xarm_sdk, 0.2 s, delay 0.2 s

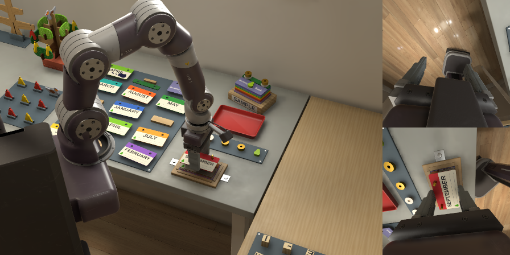R 81 -484 47, 0 0 -100, -70 71 0, 55. L 451 236 100, 0 0 -100, 0 -100 0, 94. Base. Camera -987 -96 1235, 69 -24 -69, -35 -94 -3
right.set_servo_cartesian([81.0, -484.4, 47.3, -179.8, 0.1, -135.3])
right.set_gripper_position(499)
left.set_servo_cartesian([450.6, 235.9, 100.2, -179.9, 0.1, 0.0])
left.set_gripper_position(850)
base.move(0.0, 0.0, 0.0)

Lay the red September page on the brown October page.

right.set_servo_cartesian([80.9, -484.4, 28.7, -179.7, -0.2, -135.3])
right.set_gripper_position(455)
left.set_servo_cartesian([450.6, 235.6, 100.3, -180.0, 0.1, 0.0])
base.move(0.0, 0.1, 0.0)
